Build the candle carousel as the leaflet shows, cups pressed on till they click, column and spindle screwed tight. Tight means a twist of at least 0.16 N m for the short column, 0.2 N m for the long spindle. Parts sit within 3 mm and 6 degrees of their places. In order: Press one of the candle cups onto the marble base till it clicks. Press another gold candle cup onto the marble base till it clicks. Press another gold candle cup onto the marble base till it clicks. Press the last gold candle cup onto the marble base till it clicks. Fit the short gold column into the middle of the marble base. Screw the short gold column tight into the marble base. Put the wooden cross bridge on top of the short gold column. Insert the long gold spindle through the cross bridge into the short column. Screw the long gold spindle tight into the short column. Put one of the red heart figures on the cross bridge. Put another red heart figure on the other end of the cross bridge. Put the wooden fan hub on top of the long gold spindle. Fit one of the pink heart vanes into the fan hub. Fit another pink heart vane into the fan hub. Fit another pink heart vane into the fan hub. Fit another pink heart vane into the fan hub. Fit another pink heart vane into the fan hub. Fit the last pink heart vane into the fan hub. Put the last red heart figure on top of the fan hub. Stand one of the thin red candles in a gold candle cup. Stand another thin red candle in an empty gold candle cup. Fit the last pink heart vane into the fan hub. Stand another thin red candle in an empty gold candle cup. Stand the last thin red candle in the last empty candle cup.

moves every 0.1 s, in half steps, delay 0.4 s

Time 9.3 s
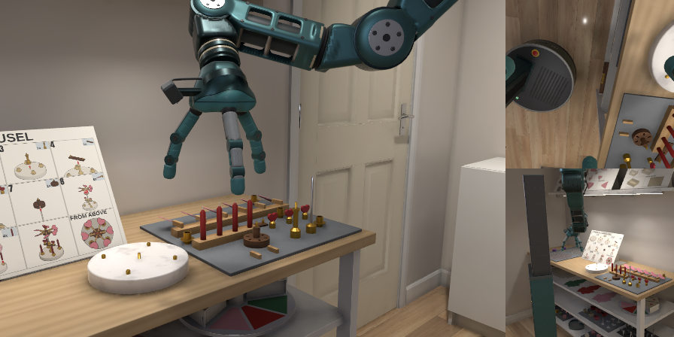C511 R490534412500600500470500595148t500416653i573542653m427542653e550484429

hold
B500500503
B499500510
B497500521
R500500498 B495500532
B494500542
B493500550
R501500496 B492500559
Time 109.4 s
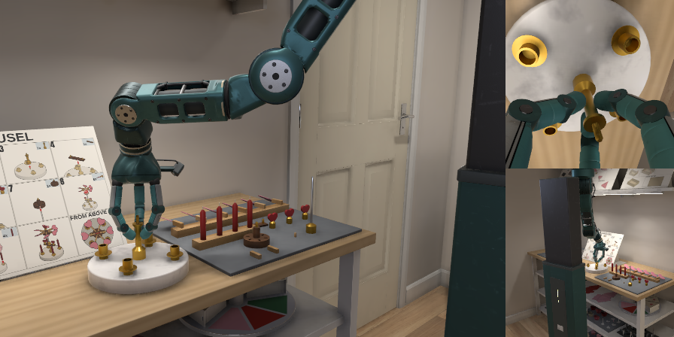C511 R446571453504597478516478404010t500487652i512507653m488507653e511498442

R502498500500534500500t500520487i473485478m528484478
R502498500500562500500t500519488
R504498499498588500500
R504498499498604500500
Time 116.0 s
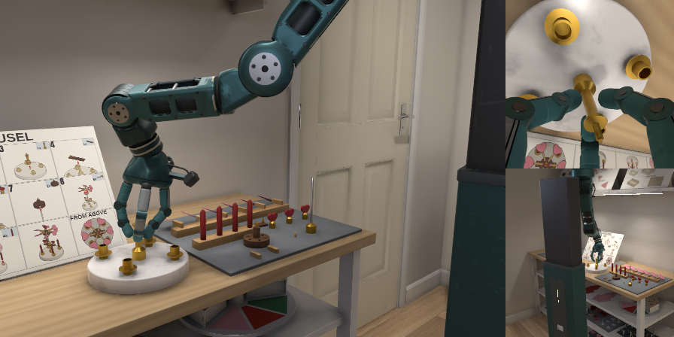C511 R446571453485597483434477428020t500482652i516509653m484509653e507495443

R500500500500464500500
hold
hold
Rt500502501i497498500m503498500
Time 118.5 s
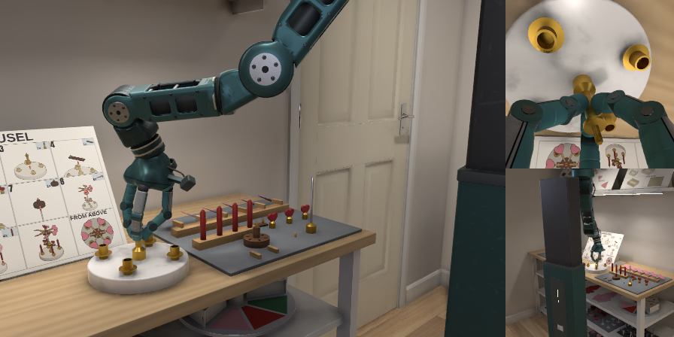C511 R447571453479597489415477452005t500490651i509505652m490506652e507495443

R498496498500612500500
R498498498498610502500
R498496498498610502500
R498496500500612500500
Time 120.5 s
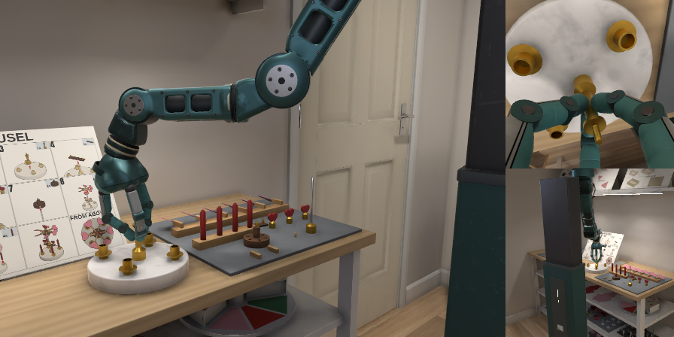C511 R446572453522597500597478503005t500490651i509505651m490506652e514500444

Rt500508496i489494494m511494494
Rt500499500i501500500m499500500
Rt500499500
Rt500499499i501501499m499501499
Rt500498499i501500499m499501499
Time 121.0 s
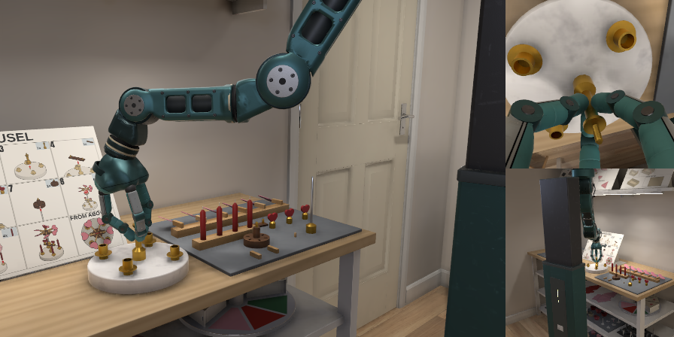C511 R446571453522598501597478503005t500490651i509505652m490506652e515500444

Rt500494500i505503500m495503500
Rt500488501i511506500m490506500
Rt500488501i511507500m490506500
Rt500492501i508504500
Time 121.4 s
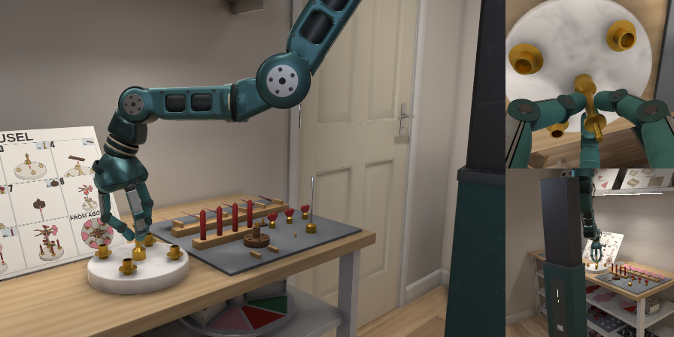C511 R446571453522598501597478503010t500487651i512507652m488507653e515500444

hold
hold
Rt500499500
hold
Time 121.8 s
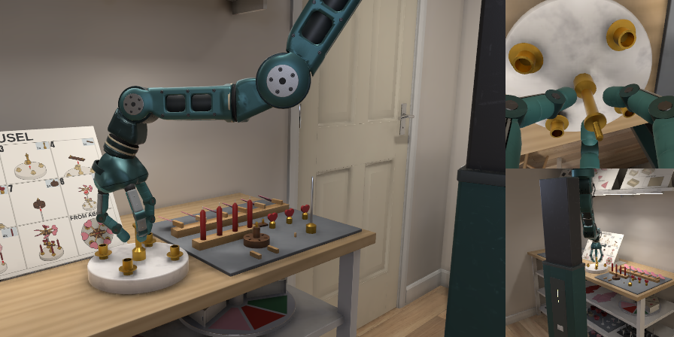C511 R446571453522598501597478503030t500477652i520512652m480512652e514500444

R500500500500496500500
R500500500499478504500
R502500498499456508500
R504502499496430514500
R506502499492408517500
R504500501487398518500
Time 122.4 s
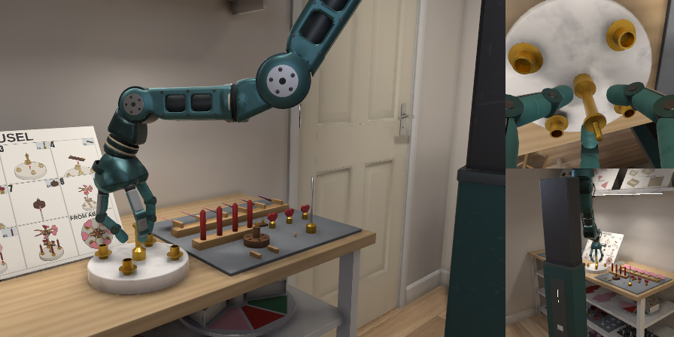C511 R446571453522598501597478503038t500473652i524514652m476514652e515500444

R502500502486400516500
R499500504488418513500
R500504502489440509500
R500514502494466503500
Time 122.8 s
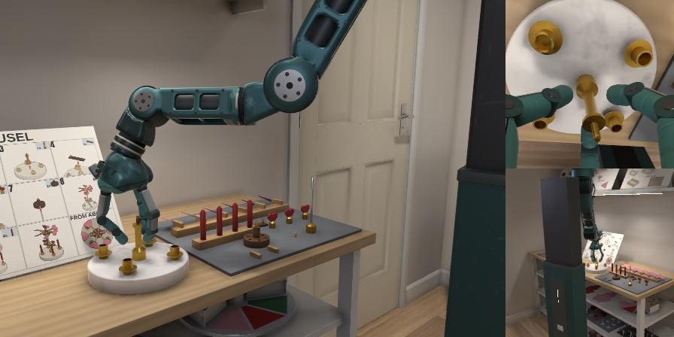C511 R446571453512599506586486549038t500473652i524514652m476514652e518502445

R500524502
R500530500
R502530500
R500524500
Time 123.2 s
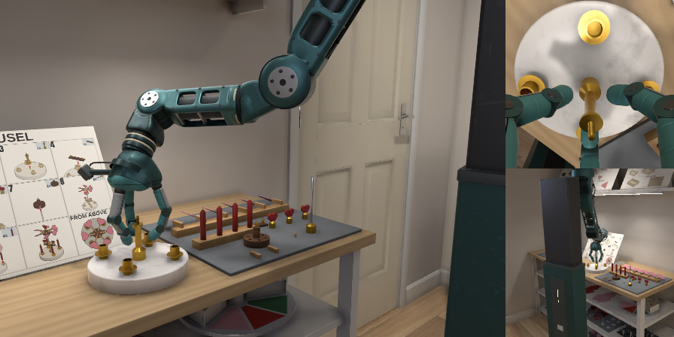C511 R446572453500600501544499590038t500473652i524514652m476514652e516500450

R500516500
R500508500
hold
R500500500
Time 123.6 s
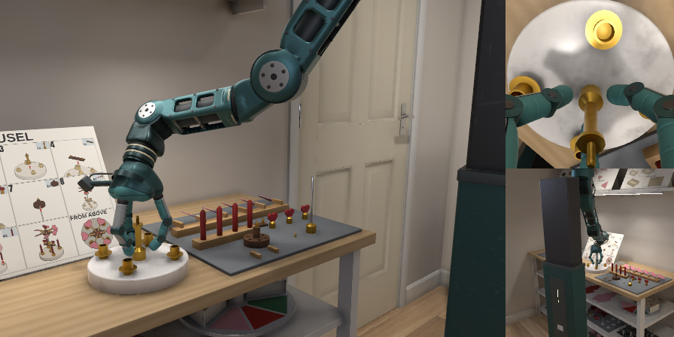C511 R446577453500600500539500592038t500473652i524514652m476514652e513498451

hold
Rt500502500i498499500m502499500
Rt500505500i496498500m504498500
hold
Rt500505500i496498500m504498500
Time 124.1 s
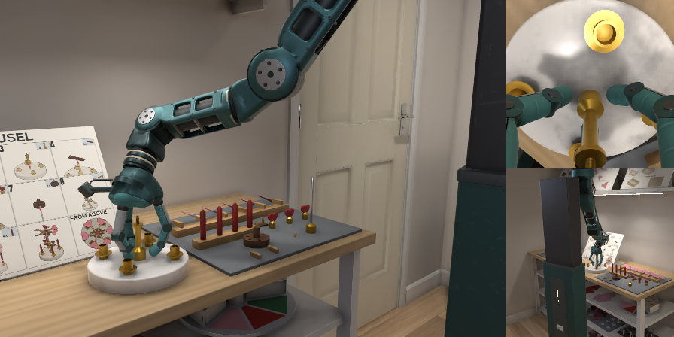C511 R446580453500600500539500592038t500473652i524514652m476514652e512497451

Rt500505500i496498500m504498500
Ri496498500m504498500
Rt500505500i496498500m504498500
Rt500499500i496498500m504498500
Rt500504498i495497498m505497498
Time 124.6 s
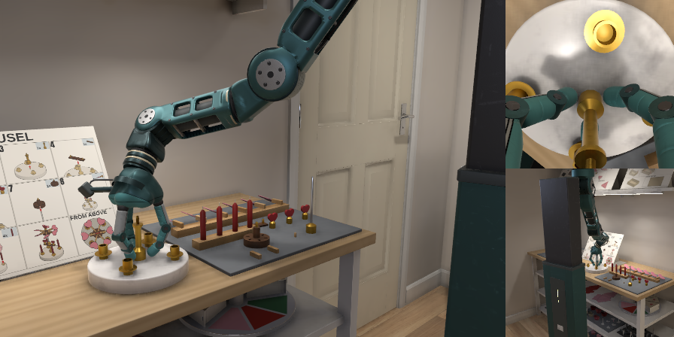C511 R446580453500600500539500592029t500478652i520512652m480511652e512497451

Rt500512494i486492492m514492492
Rt500520490i477487485m523487485
Rt500521489i475485483m525485483
R500500500500502500500
R500498500500514500500
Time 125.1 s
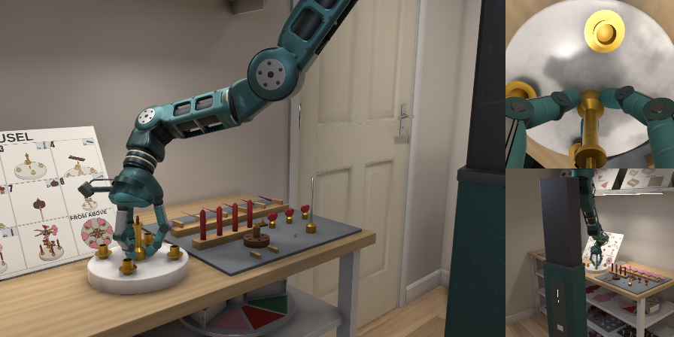C511 R446580453500600500539500592022t500481653i517510653m484510653e512497451

R500498500500530500500
R500500502500550500500
R500498502500564500500
R500498500500572500500
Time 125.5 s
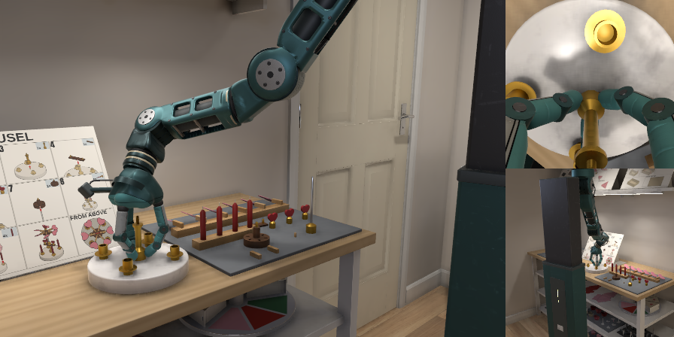C511 R446580453500600500540500592018t500483652i516509652m485509652e512497451

R500500500500574500500
R502498500500574500500
R502498498500572500500
R498498498502560502500
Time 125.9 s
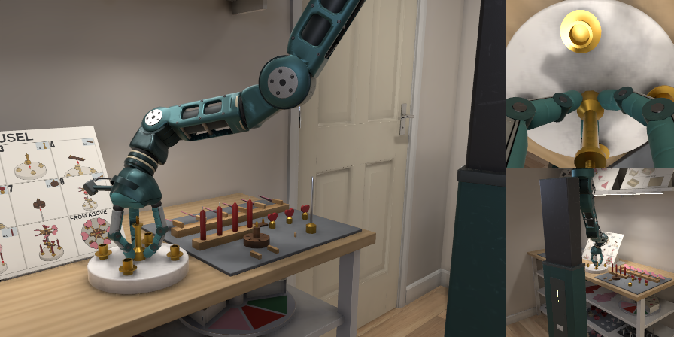C511 R446580453500600500567500575018t500483652i515509652m485509652e518501449

R496500499502544502500i478487485m523486484
R498500502502524500500i476486484m523486484
hold
R501500504500504500500
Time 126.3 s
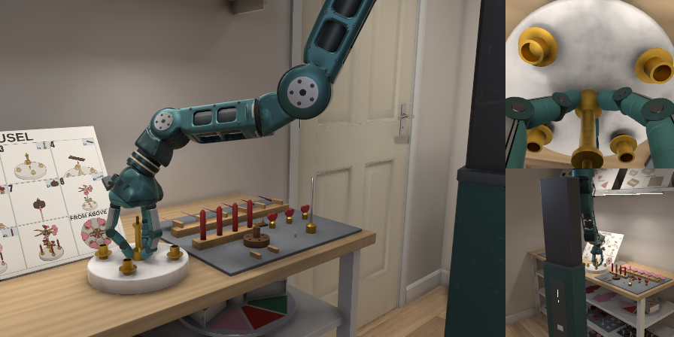C511 R447580453501600499595500532018t500481652i514508651m485508652e525505445

hold
Rt500514493i480488488m518490489
Rt500505498i493496497m506496497
Rt500499500i501500500m499500500
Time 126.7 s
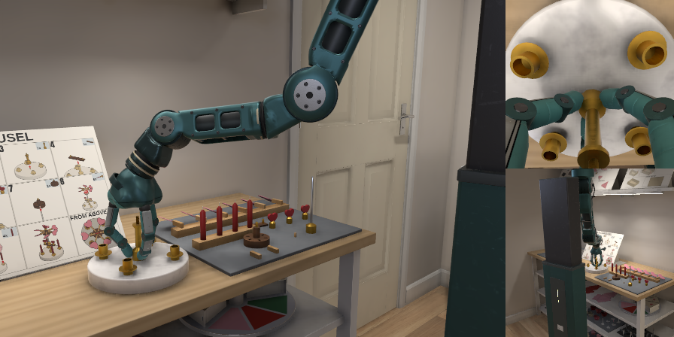C511 R446580452500600500599500514018t500484651i517510652m486508651e526505443

Rt500499500
R502500502t500498500i501501500m499501500
Ri502501500
Rt500495499i505503500m496502499
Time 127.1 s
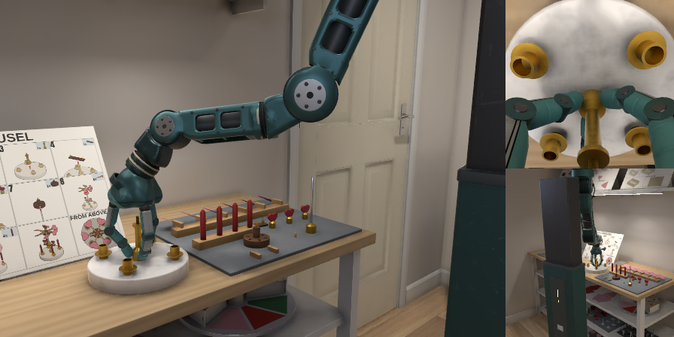C511 R446580453500600500599500513019t500484652i517510652m485508652e526505443

Rt500493500i503502500m495503500
Rm495503500
Rt500497501
Rm499501500
